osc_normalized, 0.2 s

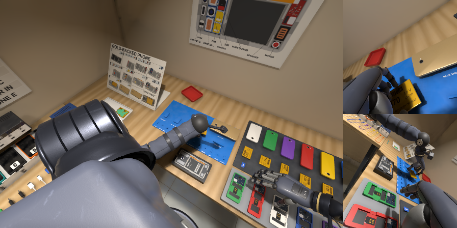R 461 -65 89, -4 26 -97, -13 96 26, 96, tips 15 -12 123, 21 106 124, 4 106 125, -13 107 122, -28 104 102. L 494 309 40, 3 2 -100, -81 -58 -3, 32, tips 15 -15 109, 16 -79 109, 6 -45 65, -10 -42 58, -22 -41 52. Base. Head 51 51. Camera 98 60 715, 39 49 -78, 78 -62 0

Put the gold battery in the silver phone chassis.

[0.000, 0.000, 0.000, 0.000, 0.000, 0.000, -1.00, 0.000, 0.000, 0.000, 0.000, 0.000, 0.000, 0.000, 0.000, 0.000, 0.000, 0.000, 0.000, 0.000, 0.000, 0.000, -0.170, -0.127, 0.053, -0.016, 0.000, -0.085, 0.66, 0.006, -0.006, -0.006, 0.005, 0.006, -0.006, 0.000, -0.002, -0.008, 0.001, -0.005, -0.011, 0.000, 0.000, 0.000, 0.000, 0.000, 0.000, 0.000, 0.000]
